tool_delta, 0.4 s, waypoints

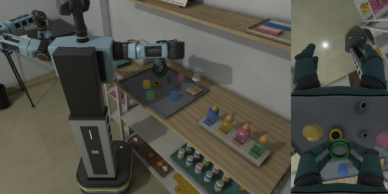R 108 778 1255, 0 100 0, 91 0 42, 38, tips 19 -27 130, 19 28 131, -19 27 131, -19 -28 131. L -678 604 1304, 0 100 0, 100 0 0, 112, tips 19 66 131, 19 -66 131, -19 -66 131, -19 66 131. Base. Camera 893, 0 62 78, 100 0 0

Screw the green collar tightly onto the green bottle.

R365576443500499500485t500513496i500477493m500478493r500522493 L500500500500500500500 B500500500
